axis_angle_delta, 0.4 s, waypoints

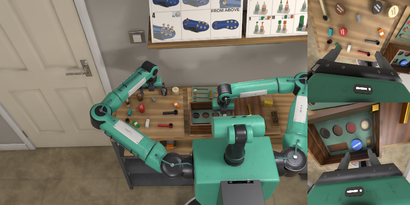R 468 -21 137, 0 0 -100, -2 -100 0, 57. L 594 356 201, -1 -1 -100, 0 -100 1, 110. Base. Camera -534 214 1637, 59 8 -80, 1 -100 -9

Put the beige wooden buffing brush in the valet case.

right position: 0.6 -7.8 0.5; rotation: -0.01 0.12 -0.99 0.7
left position: 2.4 0.9 -0.3; rotation: 0.57 -0.82 0.06 0.5
base: 0.0 0.0 0.0
